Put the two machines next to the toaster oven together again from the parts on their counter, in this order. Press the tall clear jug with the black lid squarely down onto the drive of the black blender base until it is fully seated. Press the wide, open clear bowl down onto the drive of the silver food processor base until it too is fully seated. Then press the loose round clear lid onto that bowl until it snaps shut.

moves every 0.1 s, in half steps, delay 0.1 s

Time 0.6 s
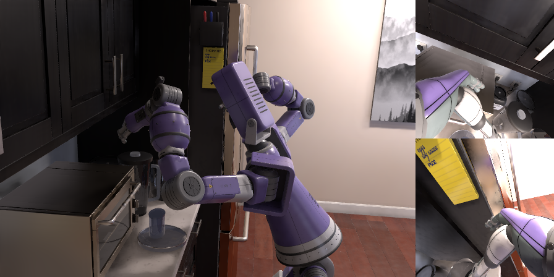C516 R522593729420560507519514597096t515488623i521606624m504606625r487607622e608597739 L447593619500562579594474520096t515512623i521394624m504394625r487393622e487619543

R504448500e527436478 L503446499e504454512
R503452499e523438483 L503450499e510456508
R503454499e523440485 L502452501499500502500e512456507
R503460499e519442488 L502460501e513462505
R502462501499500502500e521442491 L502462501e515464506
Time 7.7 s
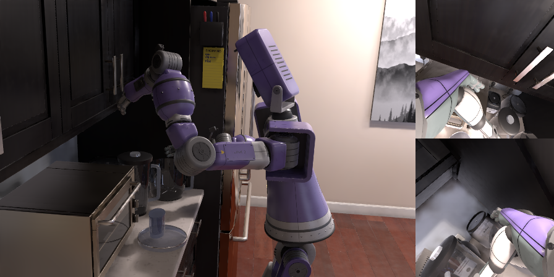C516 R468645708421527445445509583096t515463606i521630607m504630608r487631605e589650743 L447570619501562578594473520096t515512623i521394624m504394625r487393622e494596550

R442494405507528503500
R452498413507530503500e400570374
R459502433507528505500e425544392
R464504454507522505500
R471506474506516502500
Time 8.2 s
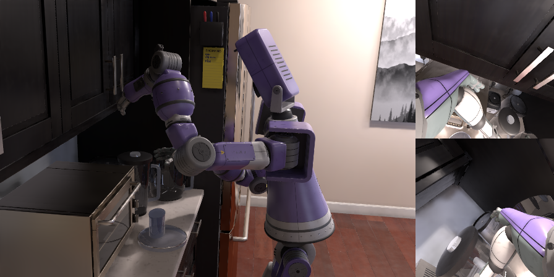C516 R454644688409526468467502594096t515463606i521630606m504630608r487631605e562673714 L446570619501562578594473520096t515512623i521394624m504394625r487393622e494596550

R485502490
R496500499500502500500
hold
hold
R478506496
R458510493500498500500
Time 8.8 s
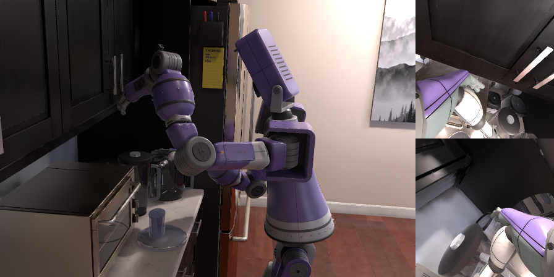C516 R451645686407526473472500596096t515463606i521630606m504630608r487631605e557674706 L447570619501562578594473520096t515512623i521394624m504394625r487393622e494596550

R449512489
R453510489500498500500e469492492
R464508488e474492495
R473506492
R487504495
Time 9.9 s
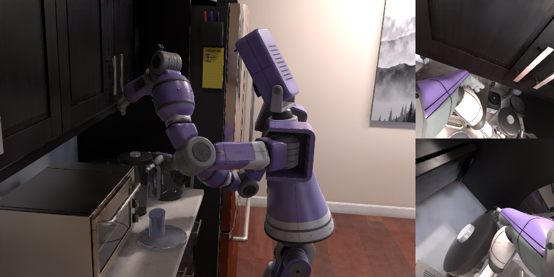C516 R438648683408526472471500596096t515465607i521629608m504629609r487629606e548673702 L446570619501562578594473520096t515512623i521394624m504394625r487393622e494596550

Ri500495504m500495504r500495504
Rt500503502i500495504m500494504r500495504
Rt500503502i500495504m500494504r500495504
Rt500503502i500495504m500495504r500495504
Rt500503502i500495504m500496504r500495504
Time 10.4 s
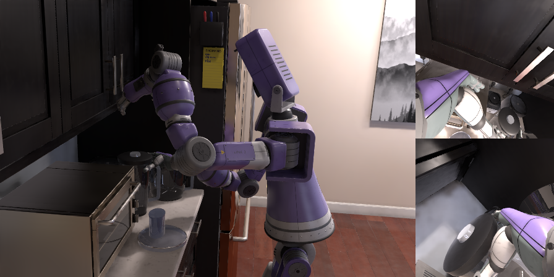C516 R438648683408526472471500596096t515471613i521621615m504620616r487621613e548673702 L446570619501562578594473520096t515512623i521394624m504394625r487393622e494596550

Rt500503502i500495504m500496504r500495504
Rt500503502i500499501m500495504r500494504
Rt500504502m500494503r500494504
Rt500504502i500500499m500493503r500493503
Rt500504502m500498500r500493503
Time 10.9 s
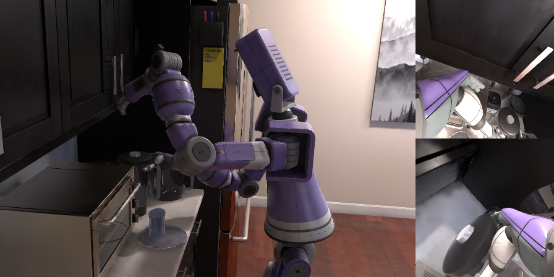C516 R438648683408526472471500596096t515476616i521618617m504615621r488612619e548673702 L446570619501562578594473520096t515512623i521394624m504394625r487393622e494596550

Rt500504503r500494502
Rt500504502r499500500
Rt500501501m500499500r500501499
Rt500516505i500491504m500494502r500499500
Rt501534506i499480506m500487502r501494502
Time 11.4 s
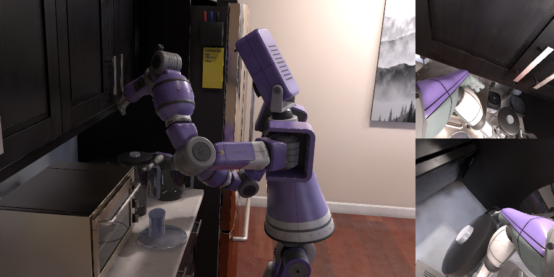C516 R438648683408526472471500596096t515480619i521618617m504614621r487611619e548673702 L447570619501562578594473520096t515512623i521394624m504394625r487393622e494596550

R498496499t502549504i499473507m500482503r501491502
R496474499r500491502
R493448497t501549502i500474506m501481503r500491502
R488416493t503549503i500475506r501492502e444474500
R483396487499498502500e423456516
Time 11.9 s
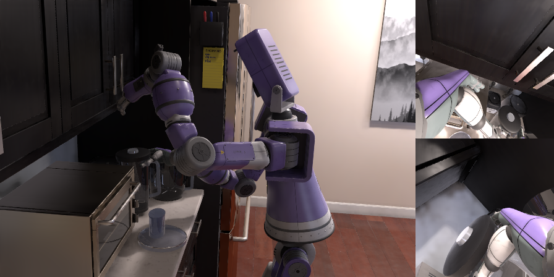C516 R437641682408527472471500596096t512483620i520613619m503612622r487609620e545672701 L446570619501562578594473520096t515512623i521394624m504394625r487393622e494596550

R478388485t505549503i500476506e415446510
R476392484e416438507
R469406486e423434505
R460420487e431432508
R456444492e445440509
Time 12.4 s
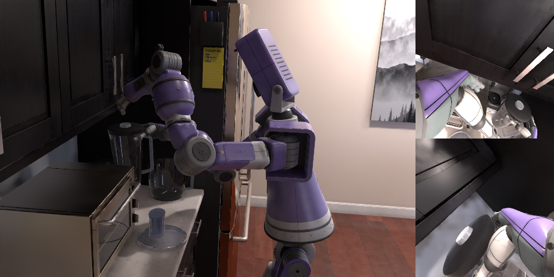C516 R430615678408526471470500595096t514484621i520614619m503613622r487609620e524657703 L446570619501562578594473520096t515512623i521394624m504394625r487393622e494596550

R458462497e462456505
R475482499e481478499
hold
Rt503547501m501480503r501490503
hold
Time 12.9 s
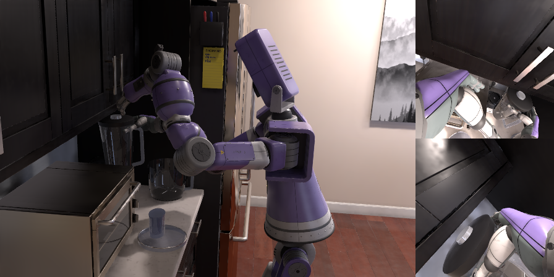C516 R423608677408526471470500595096t515485621i520614619m503613622r487610620e515648704 L446570619501562578594473520096t515512623i521394624m504394625r487393622e494596550

hold
R500498500
R484498498t501545501r501488503
R454498497499500502500e481474504
R430500499499500504500e474460507
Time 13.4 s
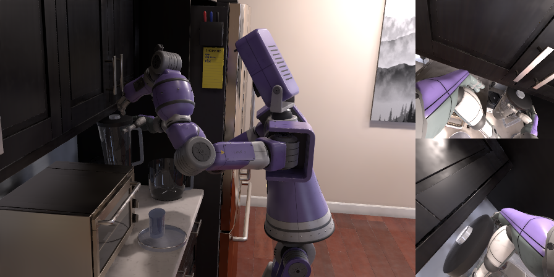C516 R420608677408526471470500595096t515485622i520615619m503614622r487610620e515647704 L447570619501562578594473520096t515512623i521394624m504394625r487393622e494596550

R419504499500500504500e472452506
R420506497500500506500e474454496
R427506500498500506500e478466485
R442510500498500506500e483478478
R458512499t500544501i501474506
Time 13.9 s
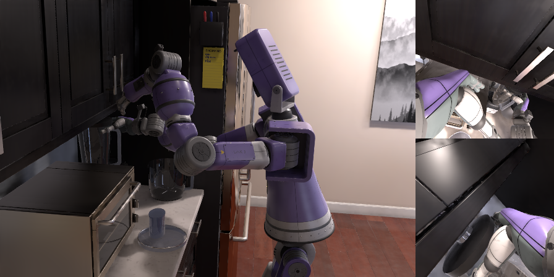C516 R400610677407522471470500595096t515485622i520615618m503613622r487610620e508636703 L446570619501562578594473520096t515512623i521394624m504394625r487393622e494596550

R475508499499500504500
hold
R500500500
Rm502479502r501487503
R501498498
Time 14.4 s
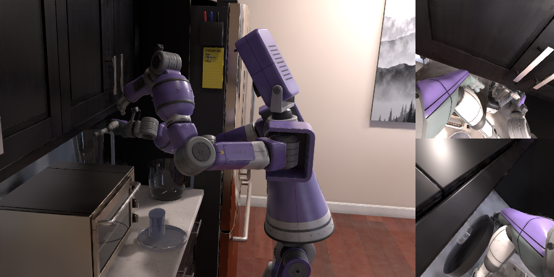C516 R395612677406520471470500596096t514485622i520614619m503614622r487610620e506635700 L446570619501562578594473520096t515512623i521394624m504394625r487393622e494596550

hold
R499498497
R501500498
R501504498t500543501m502479503r501486504
R502508501
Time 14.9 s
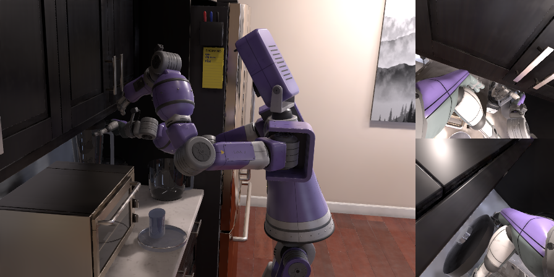C516 R395612676406520471470500596096t514485622i520614619m503613622r487610620e506635700 L446570619501562578594473520096t515512623i521394624m504394625r487393622e494596550

R502508501
R502506501r501484504
R502506501
R504508501501500503500
R504510501
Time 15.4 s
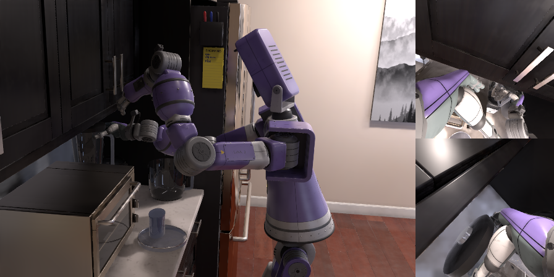C516 R395615677406520471470500596096t514485621i520614619m503613622r487610620e507636700 L446570619501562578594473520096t515512623i521394624m504394625r487393622e494596550

R504508500499500502500
R503510499t500542502r501486504
R500510500
hold
Rr500490503
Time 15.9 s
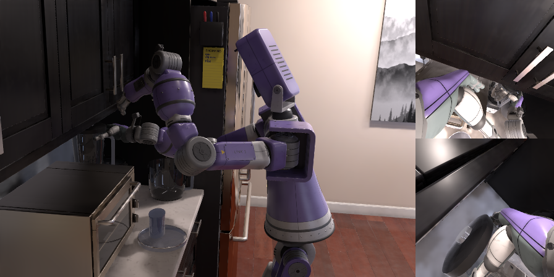C516 R395616677406519471470499596096t516485622i521614619m504613622r488609621e508638700 L447570619501562578594473520096t515512623i521394624m504394625r487393622e494596550

hold
R500498500500500500500 L500500500
hold
hold
Rt496541502r500491502
hold
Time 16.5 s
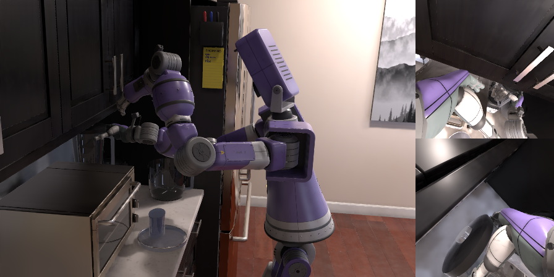C516 R395616677406519471471499596096t516485622i521614619m504613622r488610621e508638700 L446571619501562578594473520096t515512623i521394624m504394625r487393622e494596550

R501500498
Rr500486503
hold
Rr500485504
hold
Rt498525503i500485504m500487502r500491503
R501498498t499504501i500498501m500498501r500498500
R501496498t500499499i500501499m500501499r500501499
Rt500498499i500501499m500501499r500501499
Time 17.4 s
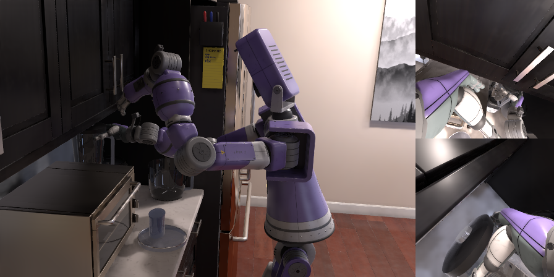C516 R395616677406519471471499596096t516484621i521615618m504614622r488610620e508638700 L446571619501562578594473520096t515512623i521394624m504394625r487393622e494596550

Rt500498499i500501499m500501499r500502499
R500494500t500498498i500502498m500502498r500502499
R509496504t500494497i500508494m500506495r500509494
R534498511t501487492i500514488m500511490r500510493
R563500520t502486491m500510491r500513490
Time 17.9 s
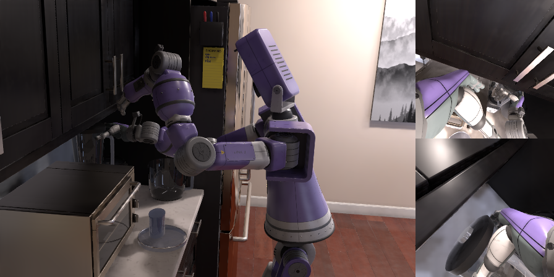C516 R397615677406519471470499595096t515478618i521621614m504619618r488617616e508638700 L446571619501562578594473520096t515512623i521394624m504394625r487393622e494596550

R589498530t499491493i500506495e545540556
R601496532t499497495i500501500m500502498r500506495e551538562
R599496531t498499498i500498503r500502498e551532558
R588498527i500497504e546526547
R569496522i500497503e537518538
